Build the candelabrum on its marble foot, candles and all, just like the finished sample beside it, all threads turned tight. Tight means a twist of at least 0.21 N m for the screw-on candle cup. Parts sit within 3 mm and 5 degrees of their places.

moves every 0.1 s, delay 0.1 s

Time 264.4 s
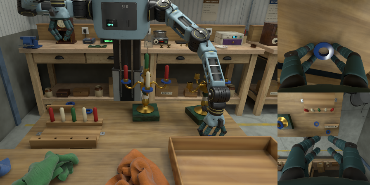C525 R412536489500600500400500499019t518482631i519518631m481518631r481483631e354503534 L587638430500600500596500529044t519528631i519469631m481473631r481527631e577539492

Li500501500m500501500r500499500
Lt500496499i500507499m500506499r500495499
Lt500493498i500512498m500512497r500490497
Lt500491498i500514497m500515496r500486496
Li500511498m500515496
hold
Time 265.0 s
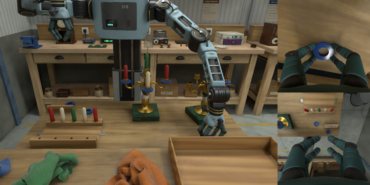C525 R412536489500600500400500499019t518482631i519518631m481518631r481483631e354503534 L587638430500600500596500528038t519526631i519472630m481474631r481524631e577539492

Lm500513497
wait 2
L500496501
L500489501
L500474501m500514496
L500458503
L499442506
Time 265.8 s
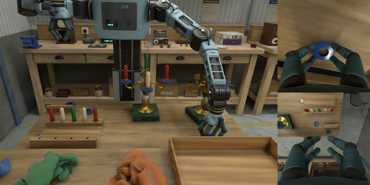C525 R413536489500600500400500499019t518482631i519518631m481518631r481483631e354503534 L587635430500600500596500529038t519526631i519472631m481474631r481524631e580536493

L499431509
L499425513
L499424517
L498426523
L498428529
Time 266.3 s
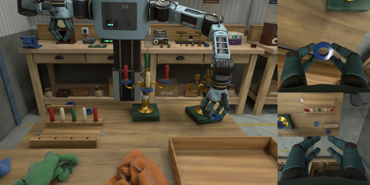C525 R413536489500600500400500499019t518482631i519518631m481518631r481483631e354503534 L587604435501600499596500529038t519526631i519472631m481474630r481524631e597517507

L498432538
L499437545500500501500
L499444553
L499450560
L500457565e505478563
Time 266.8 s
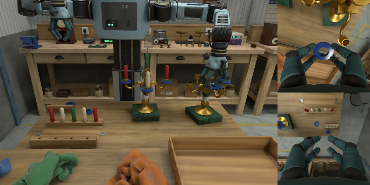C525 R413536489500600500400500499019t518482631i519518631m481518631r481483631e354503534 L587578450500600498596500529038t519526631i519472631m481474630r481524631e604508524

L501465570501500501500e499481570
L502475573500500501500e491482574
L503485575e483485578
L504499570500500501500
L504513562
